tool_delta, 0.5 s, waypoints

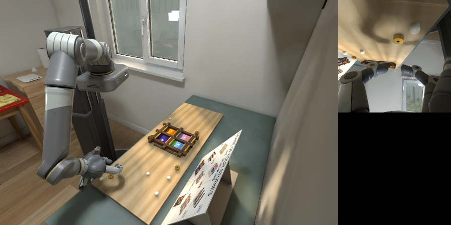R -252 642 555, 42 65 64, -85 3 53, 29, tips 0 -28 158, 30 125 157, 0 25 160, -30 123 159. Base. Camera 729, 0 54 84, 100 -1 0

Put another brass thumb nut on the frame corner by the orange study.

R512503485492567491501t500500500i500500499m500500500r500502498 B500500500
